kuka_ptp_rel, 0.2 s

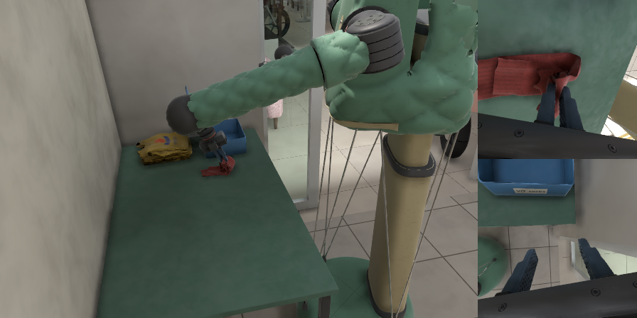R joints -35 32 30 142 38 -90 -21, 398 -511 223, 38 -7 -92, 44 -87 24, 60. L joints 74 9 -113 87 99 -66 -8, 583 -163 60, -39 -5 -92, -91 -12 39, 8. Torso joints 873. Base. Camera 303 1301 923, 12 -86 -50, -99 -10 -7

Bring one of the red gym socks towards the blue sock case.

L: PTP_REL {A1 -1.29, A2 0.44, A3 1.38, A4 -2.30, A5 3.10, A6 -1.17, A7 -1.67}
L: GRIP(5.3)
